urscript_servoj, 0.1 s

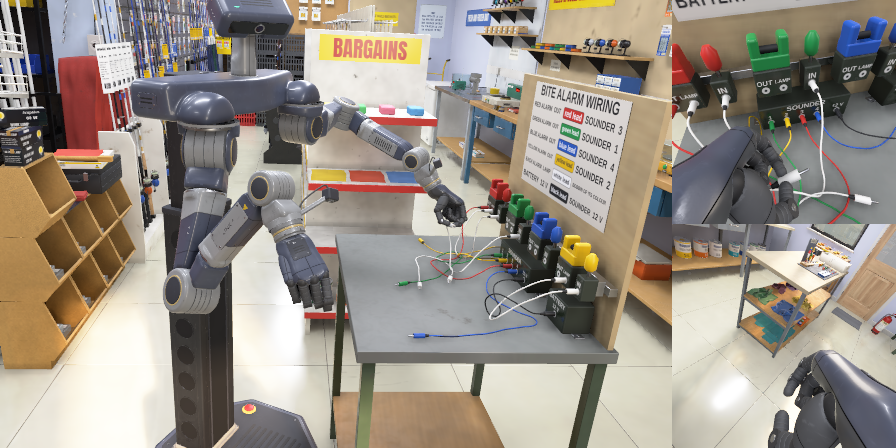R joints 67 28 -47 126 14 -105 43, 423 -343 184, 19 18 -97, 70 -71 0, 8, tips 17 30 106, 18 63 108, 7 44 74, -10 40 66, -21 39 60. L joints 87 88 -111 94 82 -29 57, 496 410 115, 19 -47 -86, -82 -56 12, 1, tips 18 -35 106, 19 -56 108, 7 -46 62, -10 -44 55, -22 -42 51. Torso joints 626. Base. Camera 792 -1163 661, -37 87 -33, 91 41 5
servoj([1.1643, 0.4936, -0.8258, 2.2000, 0.2451, -1.8269, 0.7582]) # right
rq_move(233) # right
set_thumb([0.017, 0.030, 0.106]) # right
set_index([0.018, 0.063, 0.108]) # right
set_middle([0.007, 0.044, 0.074]) # right
set_ring([-0.010, 0.040, 0.066]) # right
set_little([-0.021, 0.039, 0.060]) # right
servoj([1.5177, 1.5441, -1.9334, 1.6358, 1.4278, -0.5087, 0.9947]) # left
rq_move(254) # left
set_thumb([0.018, -0.035, 0.106]) # left
set_index([0.019, -0.056, 0.108]) # left
set_middle([0.007, -0.046, 0.062]) # left
set_ring([-0.010, -0.044, 0.055]) # left
set_little([-0.022, -0.042, 0.051]) # left
set_torso([0.626])
set_base([0.000, 0.000, 0.0000])

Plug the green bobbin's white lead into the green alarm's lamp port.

servoj([1.1670, 0.4882, -0.8285, 2.1995, 0.2420, -1.8225, 0.7555]) # right
set_thumb([0.017, 0.031, 0.106]) # right
set_middle([0.007, 0.043, 0.073]) # right
set_little([-0.021, 0.039, 0.059]) # right
servoj([1.4777, 1.5665, -1.9367, 1.6782, 1.1574, -0.5612, 1.4260]) # left
rq_move(255) # left
set_thumb([0.019, -0.045, 0.101]) # left
set_index([0.020, -0.046, 0.102]) # left
set_middle([0.007, -0.045, 0.062]) # left
set_ring([-0.010, -0.044, 0.056]) # left
set_torso([0.628])
set_base([0.000, 0.000, 0.0002])
